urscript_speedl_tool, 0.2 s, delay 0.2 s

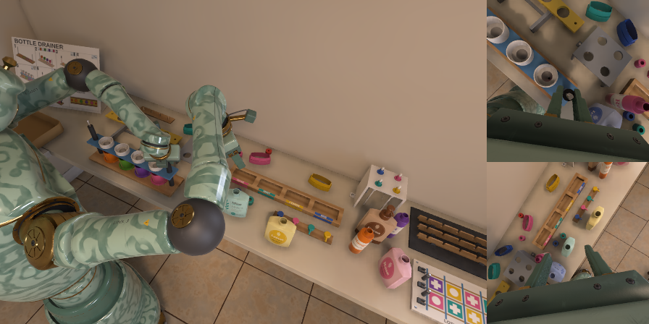R 24 569 537, 38 91 14, 34 0 -94, 63. L -217 746 661, -3 89 45, 100 0 7, 19. Base. Camera 902, 6 74 67, 100 -8 0

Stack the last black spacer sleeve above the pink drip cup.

speedl(in_tool([0.000, 0.000, 0.000, 0.00, 0.00, 0.00]), a=5) # right
rq_move(109) # right
speedl(in_tool([0.000, 0.002, 0.001, 0.00, 0.00, 0.00]), a=5) # left
rq_move(181) # left
set_base([0.000, 0.000, 0.00])
